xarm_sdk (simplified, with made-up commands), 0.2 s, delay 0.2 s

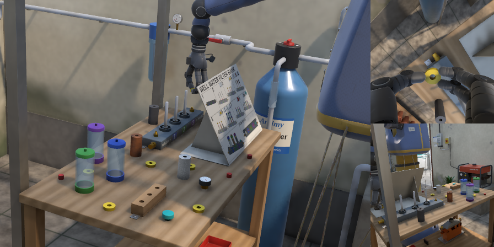R 814 -659 114, 1 0 -100, -76 64 -1, 25, tips 0 -25 158, 15 22 159, -15 23 160. Base. Camera -21 1427 798, 36 -87 -35, -91 -41 8
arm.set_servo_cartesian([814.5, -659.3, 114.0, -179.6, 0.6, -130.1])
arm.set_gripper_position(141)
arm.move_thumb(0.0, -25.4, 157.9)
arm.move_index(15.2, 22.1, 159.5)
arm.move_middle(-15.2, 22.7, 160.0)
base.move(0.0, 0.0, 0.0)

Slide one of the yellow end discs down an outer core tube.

arm.set_servo_cartesian([788.2, -637.9, 151.8, -179.6, 0.3, -113.4])
arm.set_gripper_position(60)
arm.move_thumb(0.0, -23.0, 156.3)
arm.move_index(15.2, 19.8, 158.6)
arm.move_middle(-15.2, 19.0, 158.7)
base.move(0.2, 0.0, 0.0)
